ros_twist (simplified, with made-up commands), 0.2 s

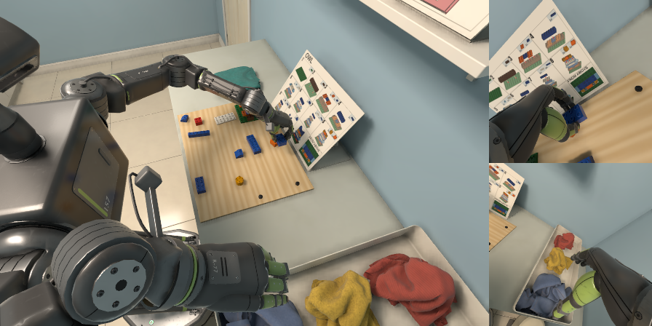R 370 -262 414, 0 0 -100, 100 0 0, 96, tips 15 -12 123, 21 106 124, 4 106 125, -13 107 122, -28 104 102. L 599 272 105, 0 0 -100, -99 -16 0, 26, tips 15 -28 124, 23 -69 125, 6 -68 125, -10 -41 57, -22 -40 52. Base. Camera 377 -349 820, 7 59 -80, 99 -16 -3

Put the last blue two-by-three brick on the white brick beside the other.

right_twist: {linear: {x: 0.000, y: 0.002, z: 0.000}, angular: {x: 0.00, y: 0.00, z: 0.00}}
right_gripper: {position: 0.096}
right_thumb: {thumb_x: 0.000, thumb_y: 0.000, thumb_z: 0.000}
right_index: {index_x: 0.000, index_y: 0.000, index_z: 0.000}
right_middle: {middle_x: 0.000, middle_y: 0.000, middle_z: 0.000}
right_ring: {ring_x: 0.000, ring_y: 0.000, ring_z: 0.000}
right_little: {little_x: 0.000, little_y: 0.000, little_z: 0.000}
left_twist: {linear: {x: -0.064, y: 0.217, z: 0.064}, angular: {x: 0.02, y: 0.00, z: -0.03}}
left_gripper: {position: 0.011}
left_thumb: {thumb_x: 0.000, thumb_y: 0.000, thumb_z: 0.000}
left_index: {index_x: 0.000, index_y: 0.000, index_z: 0.000}
left_middle: {middle_x: 0.000, middle_y: 0.000, middle_z: 0.000}
left_ring: {ring_x: 0.000, ring_y: 0.000, ring_z: 0.000}
left_little: {little_x: -0.001, little_y: -0.002, little_z: -0.005}
cmd_vel: {linear: {x: 0.000, y: 0.000}, angular: {z: 0.00}}
